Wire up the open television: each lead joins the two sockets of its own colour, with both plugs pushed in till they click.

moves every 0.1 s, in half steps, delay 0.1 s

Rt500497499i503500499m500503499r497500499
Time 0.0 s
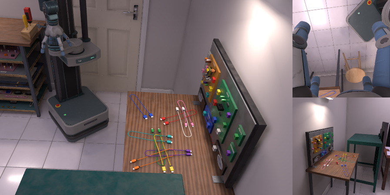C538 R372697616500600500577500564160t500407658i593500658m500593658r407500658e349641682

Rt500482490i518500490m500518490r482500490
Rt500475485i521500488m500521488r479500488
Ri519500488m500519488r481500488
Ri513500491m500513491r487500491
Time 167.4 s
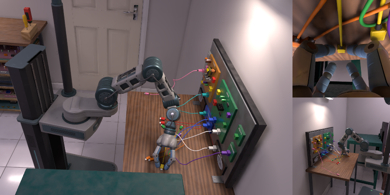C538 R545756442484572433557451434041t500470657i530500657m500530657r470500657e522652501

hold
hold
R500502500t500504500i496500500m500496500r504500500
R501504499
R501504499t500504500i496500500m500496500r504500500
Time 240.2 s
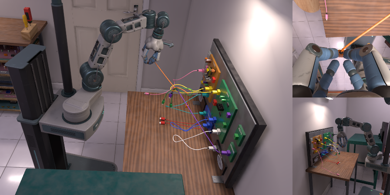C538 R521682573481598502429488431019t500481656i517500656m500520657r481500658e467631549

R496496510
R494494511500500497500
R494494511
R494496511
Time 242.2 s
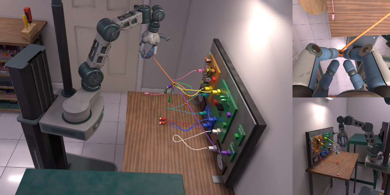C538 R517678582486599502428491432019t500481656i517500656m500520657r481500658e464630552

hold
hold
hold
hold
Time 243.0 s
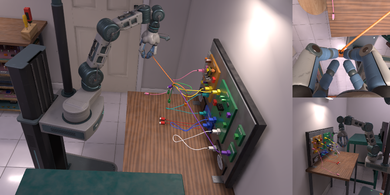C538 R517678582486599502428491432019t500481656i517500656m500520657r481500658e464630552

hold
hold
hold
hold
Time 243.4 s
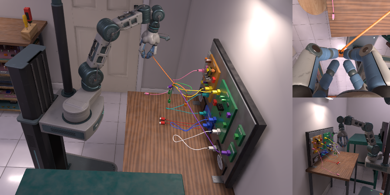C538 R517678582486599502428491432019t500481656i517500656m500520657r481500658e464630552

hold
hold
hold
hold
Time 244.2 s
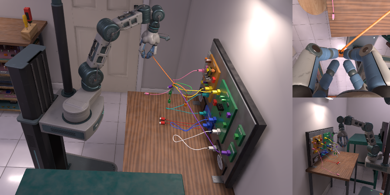C538 R517678582486599502428491432019t500481656i517500656m500520657r481500658e464630552

R499500501
R496498504
R494498508
R493498510
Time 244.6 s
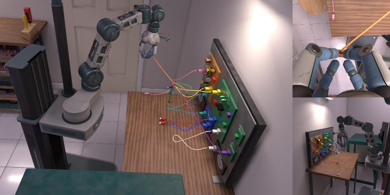C538 R517678582486599502428491432019t500481656i517500656m500520657r481500658e464630552

R493498510
R493498510
R493498510
R491498511
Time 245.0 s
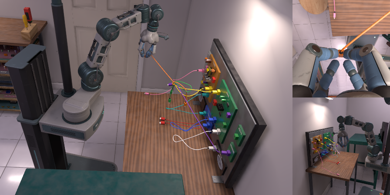C538 R516678584486599502428491432019t500481656i517500656m500520657r481500658e463630552

R491498511500500497500
R493498510
R491498508
R493498510500498500500
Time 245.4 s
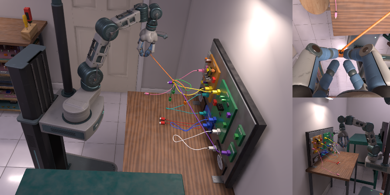C538 R514678586487599502427491432019t500481656i517500656m500520657r481500658e462630553

R493498510
R500500500500500500500
R501500496500500500500
hold
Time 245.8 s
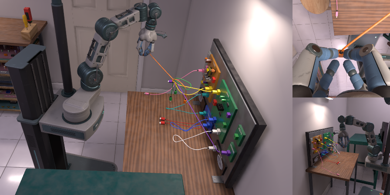C538 R513677587487599502428491432019t500481656i517500656m500520657r481500658e462630553

R499500501
hold
hold
hold
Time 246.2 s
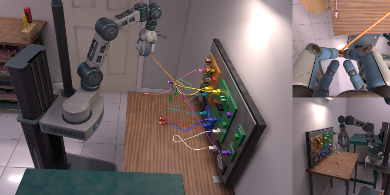C538 R514678587487599502427491432019t500481656i517500656m500520657r481500658e462630553

hold
hold
hold
hold
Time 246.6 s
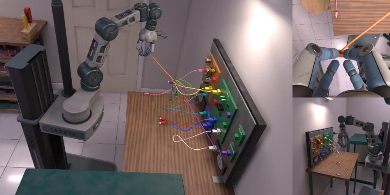C538 R514678587487599502427491432019t500481656i517500656m500520657r481500658e462630553

hold
hold
hold
hold
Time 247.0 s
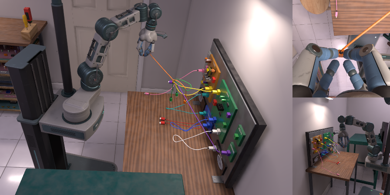C538 R514678587487599502427491432019t500481656i517500656m500520657r481500658e462630553

hold
R511508480500496494500
R526514458499492487500
R534520438499492484500
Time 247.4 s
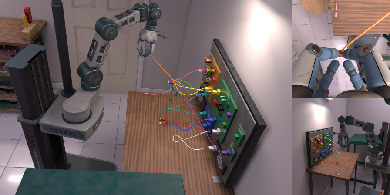C538 R515678586488599501428492431020t500481656i517500656m500520657r481500658e461630552

R540522429499492482500
R540524432499492482500e487482442
R537522438499492482500e493484442
R540522435499488482500
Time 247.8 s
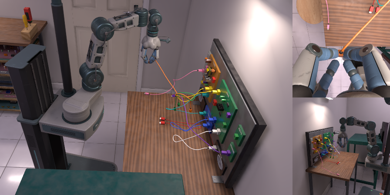C538 R522683573500600500432500427020t500481656i517500655m500520657r481500658e458627544

R541522439497482480500
R544524453494470480500
R548522475492458483500
R542516497489448486500
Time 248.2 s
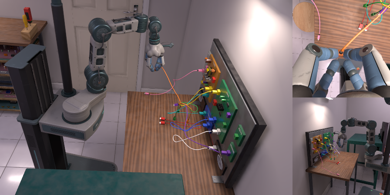C538 R532688560514599499443507418020t500481656i517500655m500520657r481500658e456625537

R535512510487446487500
R534510514487446487500
R535508513484446487500
R533508513483446489500
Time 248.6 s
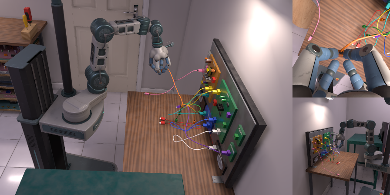C538 R541691561524597498479503402020t500481656i517500655m500520657r481500658e458626537

R530508513483446489500
R530506510482446487500
R528506509480448489500
R527506510479448490500
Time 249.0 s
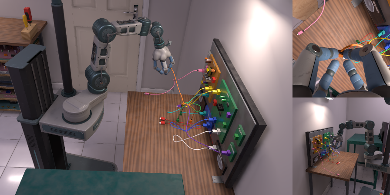C538 R548692563533594497518490402020t500481656i517500655m500520657r481500658e461626538

R528504509477448489500
R527502507476448487500
R524502507475450489500
R523500506475452489500
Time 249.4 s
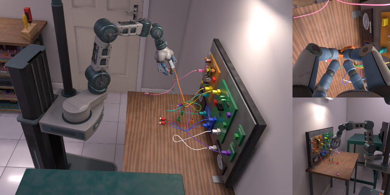C538 R554693565542591495551472419020t500481656i517500655m500520657r481500658e462626539

R523500506473452490500
R521500504472452489500
R520500506470452490500
R520496506470452490500e497502508
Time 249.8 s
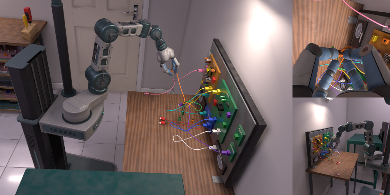C538 R559693567551586494572454448020t500481656i517500655m500520657r481500658e463626540

R518496504467454490500e496500507
R518494504466454489500e497500503
R517494503466454489500
R517494503466456489500
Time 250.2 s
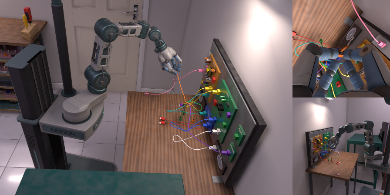C538 R563692568559580493579440488020t500481656i517500655m500520657r481500658e463626541

R514492503466458489500
R513492504463458489500
R513490501463458489500
R513490504462458487500
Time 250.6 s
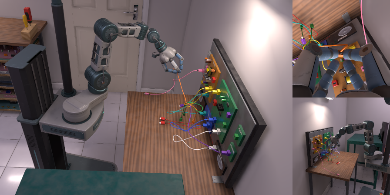C538 R567691568568573493572436528020t500481656i517500655m500520657r481500658e462626541

R516490504460460489500
R525498506463464489500
R545510506470468490500
R558520504482474493500
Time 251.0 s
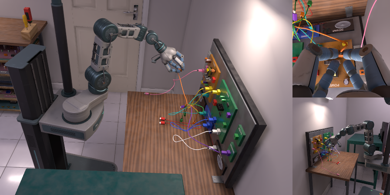C538 R571689569575566495553444564020t500481656i517500655m500520657r481500658e463626540

R564526504492482497500
R562528506497490497500
R562530506501494499500
R559528506501494499500
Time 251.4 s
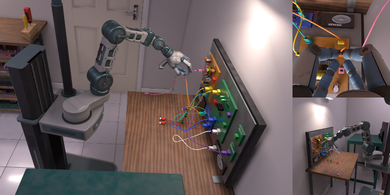C538 R584694571578563499542449575020t500481656i517500655m500520657r481500658e473629542

R554526503501494499500
R541520501501494499500
R520510503
hold
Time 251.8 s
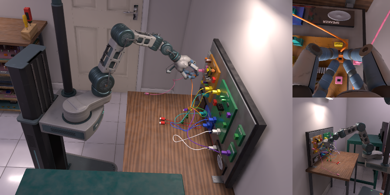C538 R594699572578562502538449577020t500481656i517500655m500520657r481500658e484632543

hold
hold
R501500499
hold
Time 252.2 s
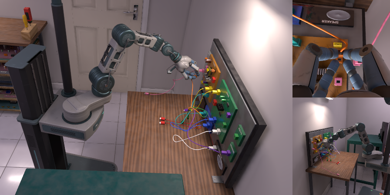C538 R595700572578562503538448577020t500481656i517500655m500520657r481500658e484633543

hold
hold
hold
hold
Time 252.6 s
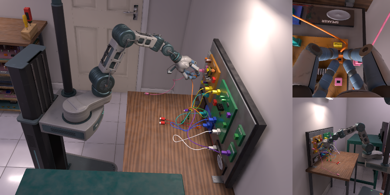C538 R595699572578562504538448577020t500481656i517500655m500520657r481500658e484633543

hold
hold
hold
R514494500499502499500
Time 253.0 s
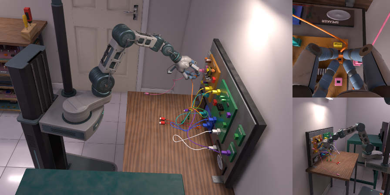C538 R595699572578562503538448577020t500481656i517500655m500520657r481500658e484633543

R530488501499504496500
R534492503
R528496500500502497500
R518496499
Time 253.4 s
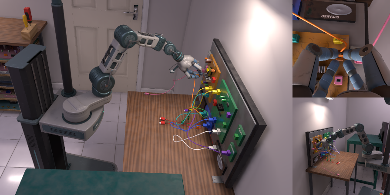C538 R600698572579561502538448577020t500481656i517500655m500520657r481500658e487634544

R510498499
R506500500
R507500499
R508498500
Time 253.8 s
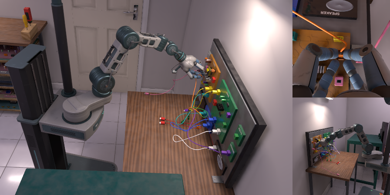C538 R603698572580560501538448576020t500481656i517500655m500520657r481500658e489636545

R508498500
R508498500
R511498500
R514498500
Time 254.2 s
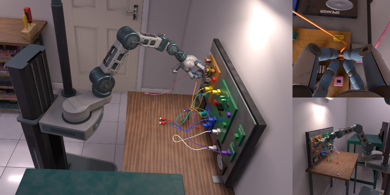C538 R604697572580560501538448576020t500481656i517500655m500520657r481500658e490636545

R517498500
R520498500
R523498500
R525498500
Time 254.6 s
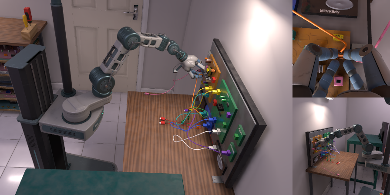C538 R605697572579561501539448576020t500481656i517500655m500520657r481500658e491637545

R523500500
hold
hold
R508500500t500520489i468500477
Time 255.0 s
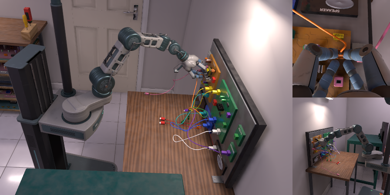C538 R606697572579562501539449577020t500481656i517500655m500520657r481500658e492637545

R499500499t500507497i488500494
R496500499t500499500i501500500m500501500r499500500
R493500499t500497500i503500500m500504500r496500500
R470494499t500495500i504500500m500506500r494500500
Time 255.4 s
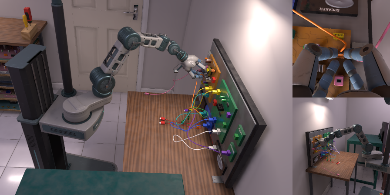C538 R605697572580560501538448576022t500479656i519500656m500520657r480500658e491637545

R443484500t500482500i518500500m500518500r482500500
R425464501t500468500i533500500m500528500r472500500
R419456501t500468501i535500501m500532500r467500500
R412460491501506504500t500480501e418472489
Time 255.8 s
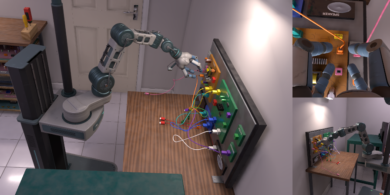C538 R594692572580560502538447576066t500455657i541500657m500540658r460500658e483632543

R404470480503512508500i512500500r487500499
R401490466506520511500
R403512450507528516500t500499500
R410530438507532518500
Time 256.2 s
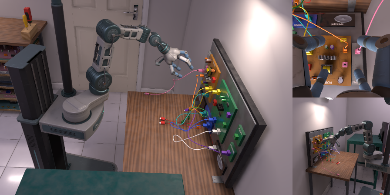C538 R574688567577564496548447570096t500442658i558500657m500557657r442500657e466627540

R415542435507534518500
R428554431506536517500
R441560426504536516500
R451566428504536516500
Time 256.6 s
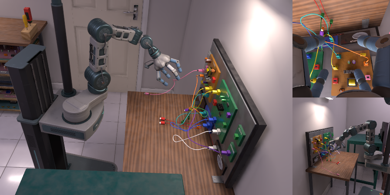C538 R557698553566573482569451553097t500442658i558500657m500558657r442500657e456625536

R458566429503534514500
R466558441503530511500
R475544455503522508500
R484524473500512506500
